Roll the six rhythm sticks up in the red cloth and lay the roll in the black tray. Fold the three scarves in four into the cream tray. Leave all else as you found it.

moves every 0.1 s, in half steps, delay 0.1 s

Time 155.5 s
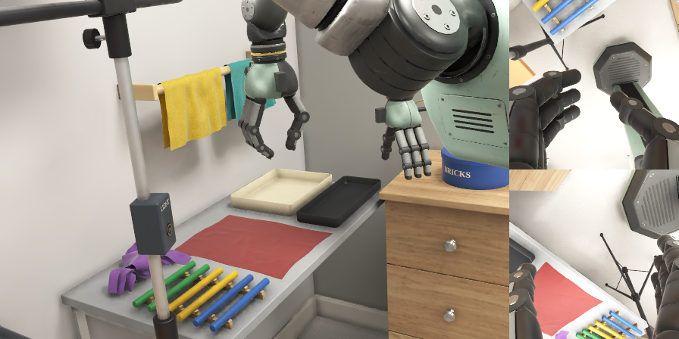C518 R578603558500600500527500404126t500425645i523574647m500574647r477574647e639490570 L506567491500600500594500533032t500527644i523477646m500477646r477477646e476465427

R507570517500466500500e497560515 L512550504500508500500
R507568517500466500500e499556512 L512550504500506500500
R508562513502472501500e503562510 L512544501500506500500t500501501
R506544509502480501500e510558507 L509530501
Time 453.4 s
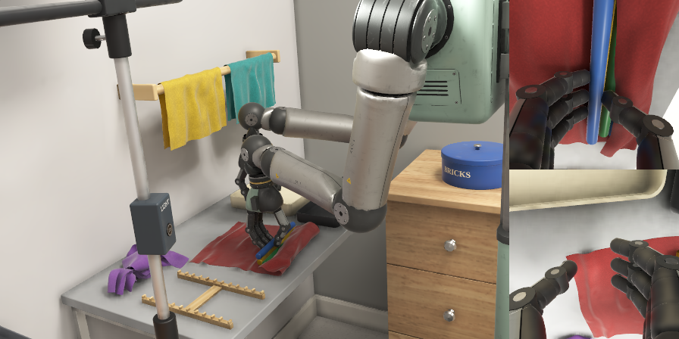C518 R492639621496600503583505445036t500472645i523526647m500526647r477526647e577591587 L500649572506600496586493450011t500516645i523487646m500487646r477488647e543601497

hold
hold
hold
hold
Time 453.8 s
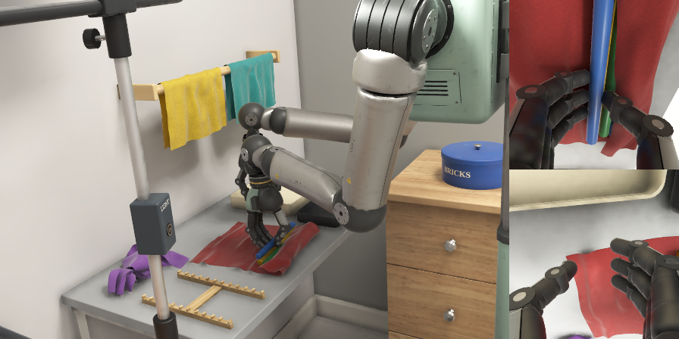C518 R492639621496600503583505445036t500472645i523526647m500526647r477526647e577591587 L500649572506600496586493450011t500516645i523487646m500487646r477488647e543601497

hold
L504500498
L505500496
L506500495
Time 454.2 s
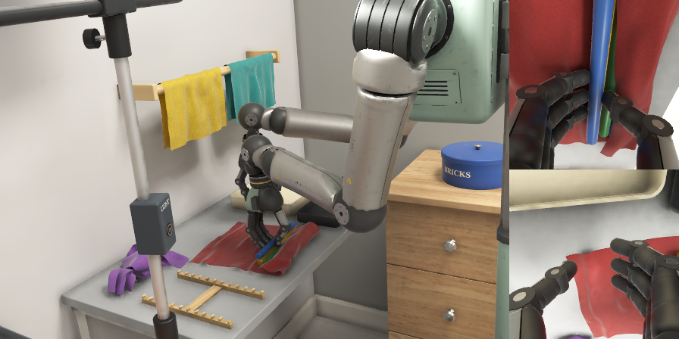C518 R492639621496600503583505445036t500472645i523526647m500526647r477526647e577591587 L500649571506600496586493450011t500516645i523487646m500487646r477488647e543601497

L507500493
L509500494
L506502495
L506502495
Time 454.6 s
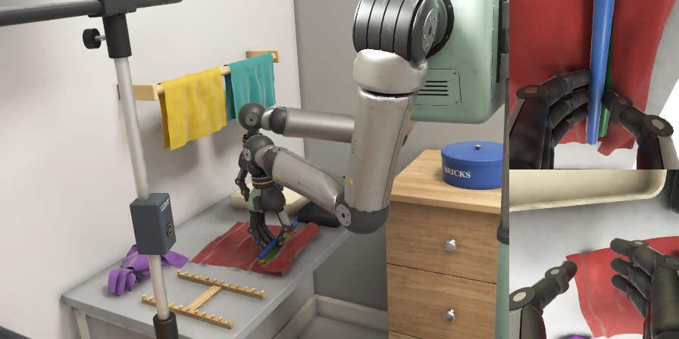C518 R492639621496600503583505445036t500472645i523526647m500526647r477526647e577591587 L501649570506600496587493450011t500516645i523487646m500487646r477488647e544601495

L506502495
L506502495
L506502495
L506502495
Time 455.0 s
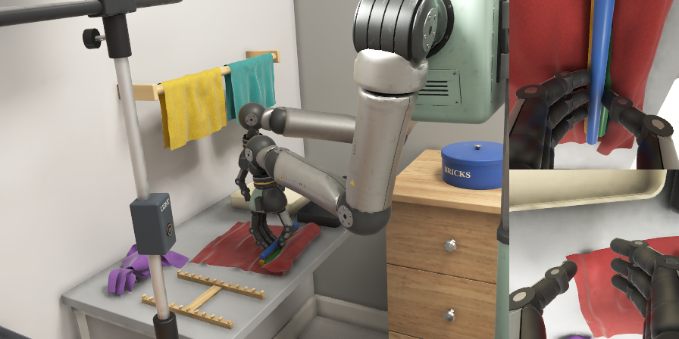C518 R492639621496600503583505445036t500472645i523526647m500526647r477526647e577591587 L502649570506600497587493450011t500516645i523487646m500487646r477488647e545602495

hold
hold
hold
hold
